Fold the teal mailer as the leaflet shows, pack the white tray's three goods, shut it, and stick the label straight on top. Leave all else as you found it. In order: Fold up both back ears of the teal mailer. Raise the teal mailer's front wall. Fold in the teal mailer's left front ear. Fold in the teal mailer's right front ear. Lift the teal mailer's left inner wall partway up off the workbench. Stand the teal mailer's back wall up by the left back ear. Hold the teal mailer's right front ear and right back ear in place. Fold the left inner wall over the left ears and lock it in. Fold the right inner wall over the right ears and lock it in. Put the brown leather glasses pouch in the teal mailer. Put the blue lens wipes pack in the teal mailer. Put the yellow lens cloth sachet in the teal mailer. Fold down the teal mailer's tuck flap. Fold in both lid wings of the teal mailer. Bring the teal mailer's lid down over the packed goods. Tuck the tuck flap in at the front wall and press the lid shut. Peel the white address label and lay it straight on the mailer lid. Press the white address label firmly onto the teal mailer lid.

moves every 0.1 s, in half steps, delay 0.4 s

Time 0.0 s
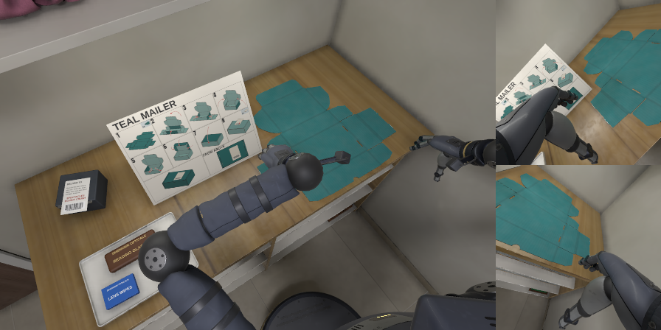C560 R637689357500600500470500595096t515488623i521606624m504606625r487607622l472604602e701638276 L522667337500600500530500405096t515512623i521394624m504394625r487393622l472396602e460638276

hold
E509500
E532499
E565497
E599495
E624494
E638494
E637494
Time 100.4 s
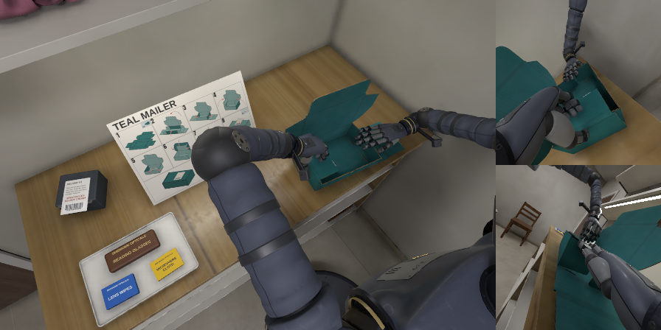C560 R611718385443578475426438475029t555604575i527643597m504654602r482645598l460622586e670648348 L552696362516598509412519456033t514477625i521428626m504430625r488429622l472427609e489597306

R500518502504500496500i501498502 L493544512512500507500
Ri502497503 L493548514512500509500
Ri502497504 L491550514509498511500m500502501
Ri502495506 L489554515509496515500i499503499
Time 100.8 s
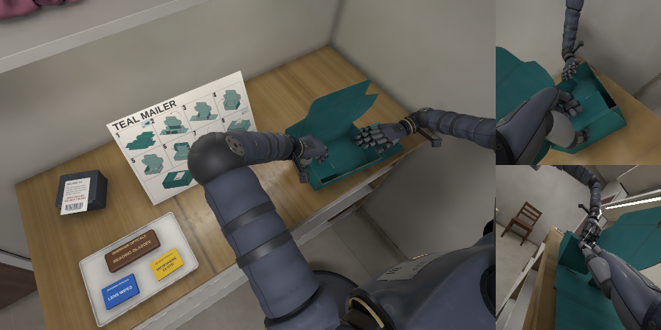C560 R610718386443579477426438473031t555604575i526646594m504654602r482645598l460623585e669649348 L552699363515598512411519458032t514477625i521430626m504430625r488429622l472427609e486601306

Rl500495505 L487556515507496516500t501495499i499503499m501502500r500504500l500504500
Ri503496505 L485548511t501488498i500508499m501505499
Ri503495505 Lr500501500
Ri504495506 L484540507r500502499
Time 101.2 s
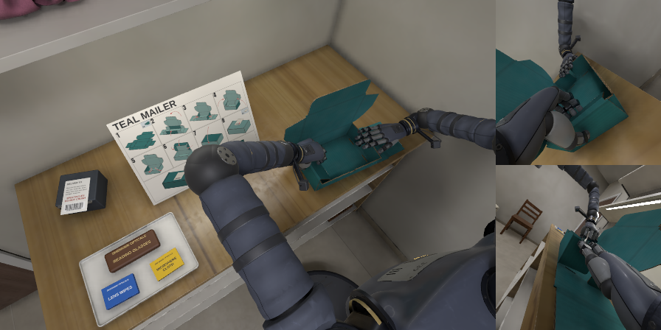C560 R610718386442579479427438472031t555604575i526646594m504654602r482645598l460623586e669649348 L552704365511597521410519460038t515480625i521426626m503426626r488429622l472427609e484609306

hold
Rl501496504 Lr500501500
L484538505493500510500
Ri504495505 L482538505
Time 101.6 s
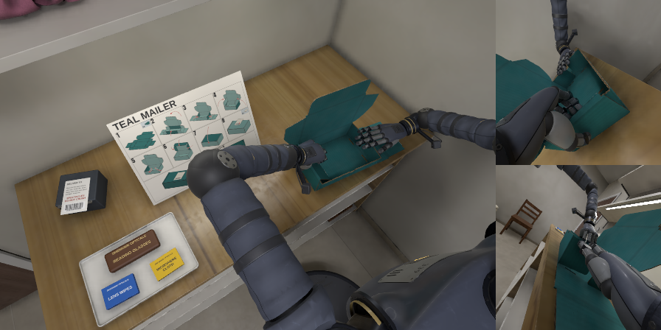C560 R610718386442579479427438472031t555604575i525645595m504654602r482645598l459622586e669649348 L552707367506596526410517460044t515482625i521423625m504423626r488430622l472431609e484612306

Rl501497503 L482538505493498512500
Ri504495506 L480538503
Ri504495506 L478538503
L476536501
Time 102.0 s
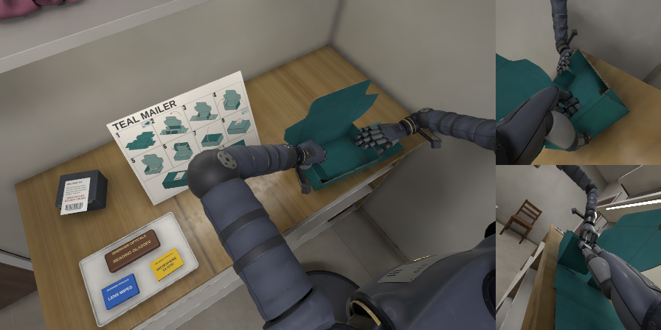C560 R610718386442579479427438472030t555604575i526645595m504654602r482645598l460622586e669649348 L552707367506596526409516461044t516481625i521422625m504422626r488429622l472431609e485611307

L476536501
Ri503493507 L476536501
Ri503493507 L476534501
Ri503494506
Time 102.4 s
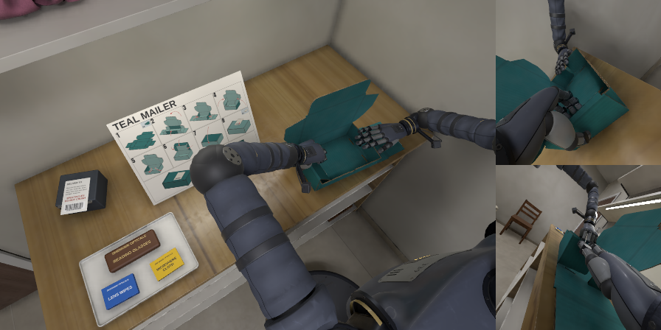C560 R610718386442578479427438472031t555604575i527645595m504654602r482645598l460622586e669649348 L552707367504597525409514461044t516480625i521421625m504421626r488428622l472431609e486610307

Ri503495505 L476532503
Ri503495505
hold
Ri503494506
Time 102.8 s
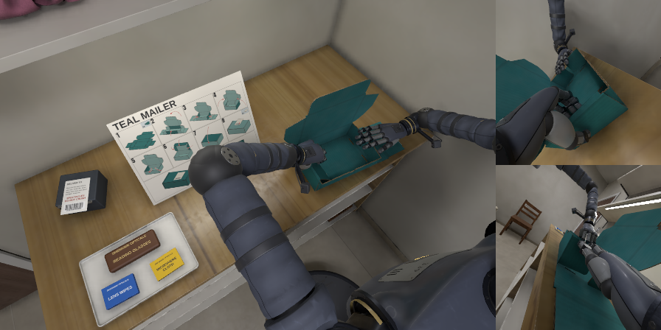C560 R611718386442578479427438472029t555604575i527643597m504654602r482645598l460622586e669649348 L551707366505597525409514461044t516478625i521420625m504420627r488427622l472431609e485610307

Rl500497504
hold
Rl500498503
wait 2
Ri502495506l500496505 L476530501
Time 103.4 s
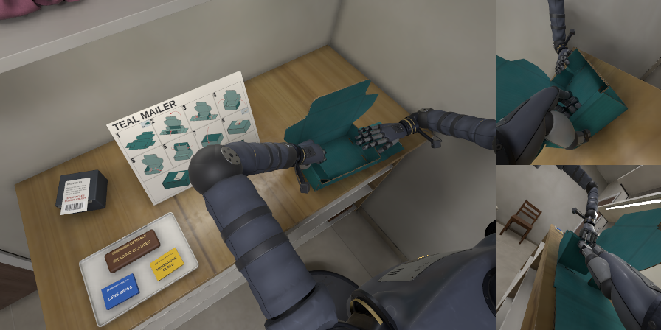C560 R610718386442578479427438472029t555604575i527642598m504654602r482645598l460622586e669649348 L551707366505597525409514462044t516478625i521419626m504420627r488427622l472431609e485609307

Rl500495505 L476530501496496506500
Ri502495505
Ri502496505l500497503 L480530501496498506500
Ri502497503l500498501 Lr500503499
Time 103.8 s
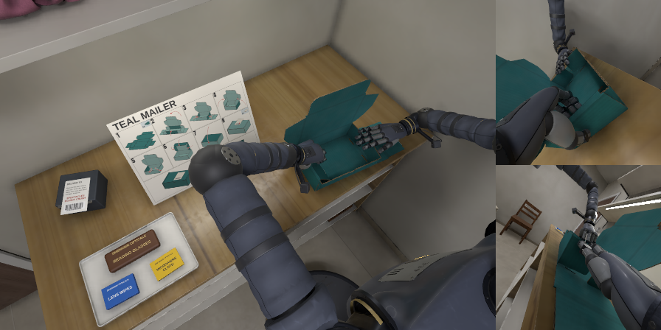C560 R610718386442578479427438472029t555604575i527642598m504654602r482645598l460623585e669649348 L551707366505597525409514462044t516478625i521419626m504420627r488427622l472431609e485609307

hold
Ri502497504l500498501
Rl500498501
Ri502497504l499498501
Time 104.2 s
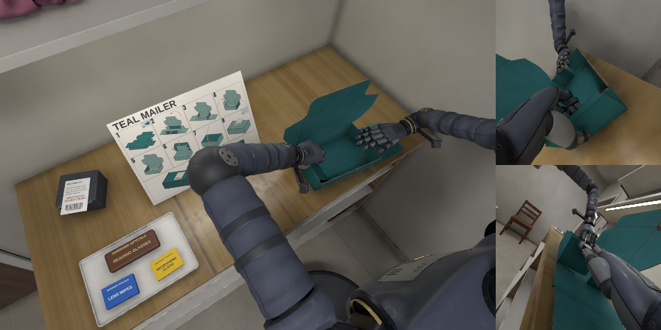C560 R610718386441578479427438472029t555604575i527642599m504654602r482645598l461622587e669649348 L550707366505597525409515462043t516478625i521419626m504420627r488426622l472431609e484610306

Ri502496504l499498500 L482526501498498500500r500502500
Ri502495506 L480524501502500494500
L480524501500500496500
Rl500497501 L482522501
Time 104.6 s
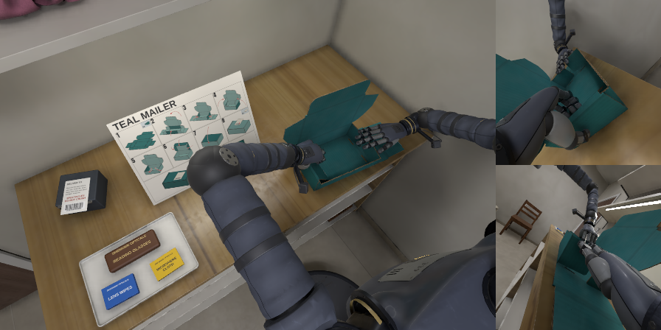C560 R610718386441578479427438472031t555604575i527645595m504654602r482645598l461622586e669649348 L550707366505597525409515462043t516477625i521419626m504420627r487426622l472431609e484610306

Ri501494507l501498501 L484522501498498504500
hold
Ri501493507l501500500
Ri501492508
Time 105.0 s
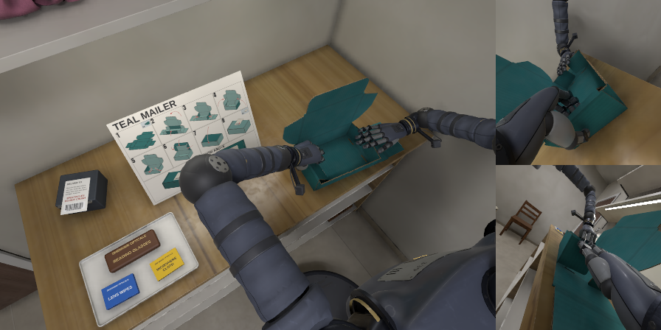C560 R610718386442578478427438472031t555604575i528646594m504654602r482645598l459622585e669649348 L550707366510596527409520463042t516476624i522419626m504420627r487426622l472431609e481614304

Ri501492508l501500501
Ri501492508
Ri501492508l500500502 L486522501498498502500
Ri501492508l500501501 L484518501500500494500
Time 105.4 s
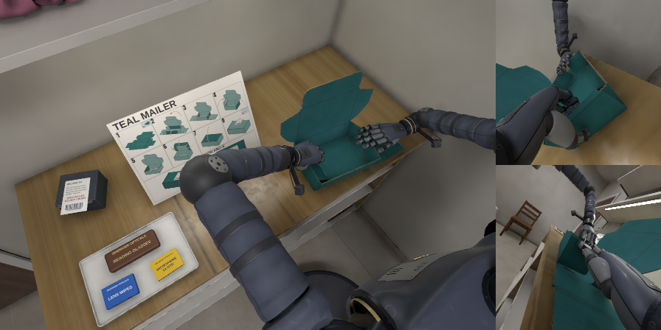C560 R610718386442578478427438472031t555604575i527646594m504654602r482645598l460621585e669649348 L550707366510596527409520463042t516476624i522419626m504420627r487426622l472431609e480614304

Ri501492507l500500501 L484516501505502488500
Ri501493506 L484516501504500492500
Ri501495504l499500501
Ri501495503
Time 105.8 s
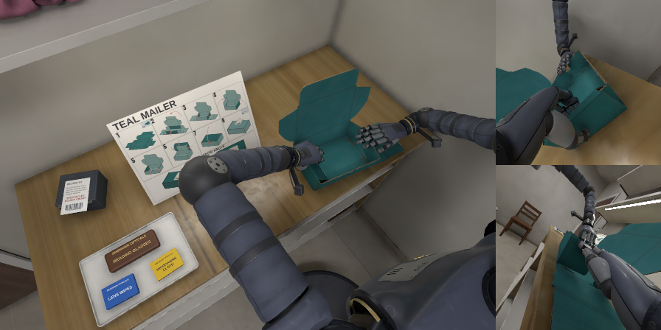C560 R610718386442578478427438473031t555604575i527645595m504654602r482645598l461622585e669649348 L550707366511595528409521463042t516476624i522419626m504420627r487426622l472431609e480614304

hold
Ri501497503l499497503
Rl498497504
Ri501498503 L490514501498500498500
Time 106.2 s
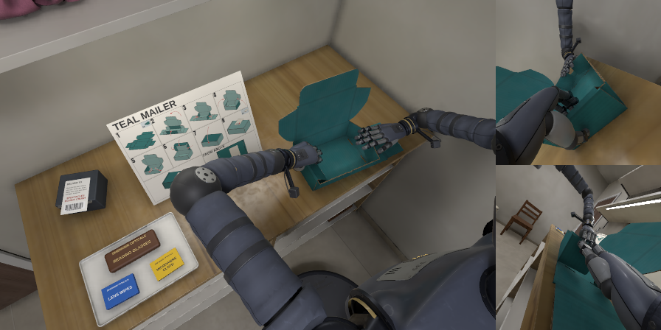C560 R610718386442579479427438472029t555604575i527642597m504654602r482645598l461625582e669649348 L549707366517594530410527465041t516476624i522420626m504421627r487426622l472431609e476619301

Ri501498503l498495505 L490512499502500492500
Rl499495506 L488510499505502488500
Ri501497504 L488508499
Rl499495506
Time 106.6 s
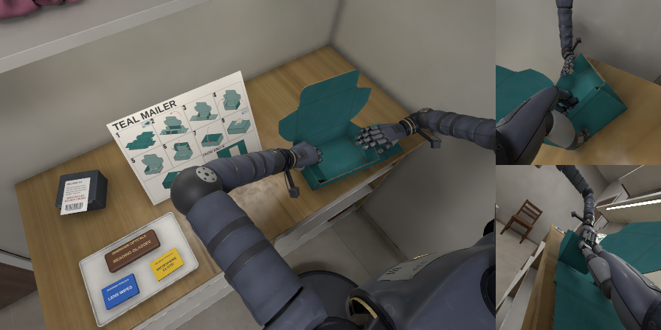C560 R610719386442579479427438472029t555604575i527642597m504654602r482645598l460626581e669649348 L549707366517594530410527465041t516476624i522420626m504422627r487426622l472431609e476619301

Ri501497504l499494507
Ri501496505 Lt501492499i499511499m500506498
Rl499494506
hold
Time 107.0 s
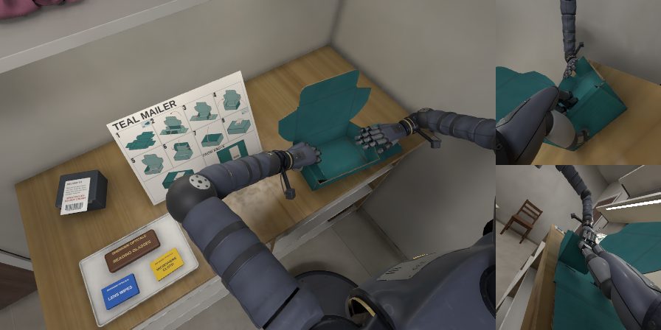C560 R610719386442579479427438472029t555604575i527643596m504654602r482645598l460625583e670649348 L549707366522592532411533467040t515476624i522421626m504422627r487426622l472431609e473623299

R498514498i501496505
R500508498
R500500498l498496504
R498494498i502497503l499496504
R498488500496500496500i502499502 Lt501490498i500512498r500503499
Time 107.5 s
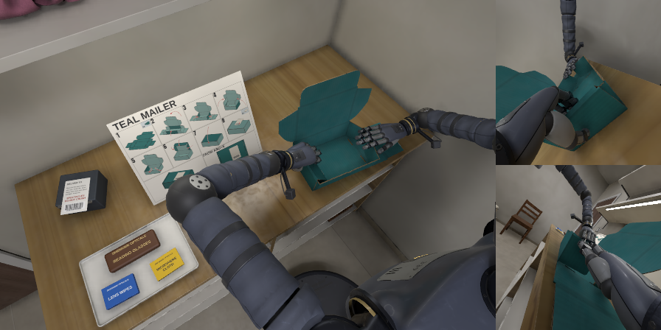C560 R610718386442578479427438471029t555604575i526643597m504654602r482645598l460622586e670649348 L549707366522592532411533467039t516476624i521421626m504423626r487427622l472431609e473623299

R500480500486502495500l500499502
R498474502474502493500i499502497l501500501 Lt501488497i499514498
R490478499468502490500i499503497l501504496 Lt502486497i499514498m500507499
R482484497470502492500i499503496l501503497
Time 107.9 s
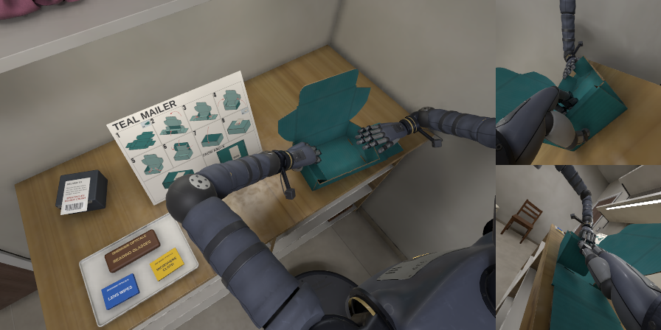C560 R611717386443579479426439472028t555604575i527640600m504654602r482645598l459620588e671647347 L549707366522592532411533467039t516476624i521421626m504423626r487427622l472431609e473623299

R486492497482500495500l501503496 L494510500500498498500t502484497i500515498
Rl500502498
R498502500498500500500l500501498 L494508500t502482495i500516497m501508498
R500502502
